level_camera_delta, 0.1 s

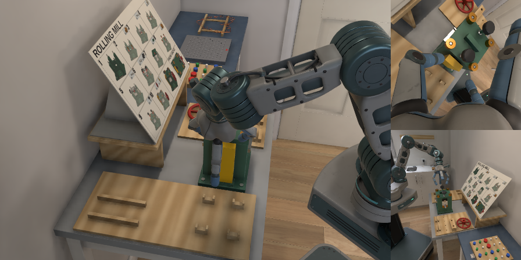R 72 648 771, 12 85 52, 98 -1 -21, 72, tips 0 -46 157, 124 0 138, 0 46 157, -124 0 138. Base. Camera 849, 0 63 77, 100 0 0

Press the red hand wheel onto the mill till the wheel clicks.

R500499499500500499501t500499500i500500500m500501500r500500500 B500500500
